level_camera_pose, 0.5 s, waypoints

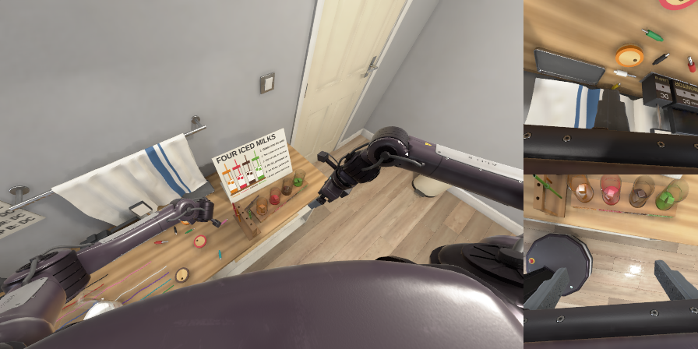R 210 549 304, -20 97 16, 64 0 77, 110. L -308 738 323, -50 79 36, -58 0 -81, 0. Base. Camera 883, 0 82 58, 100 0 0
R552637326480597516564500577110 L423684331450579536442500419000 B500500500

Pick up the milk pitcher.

L396692320457588521485517402000
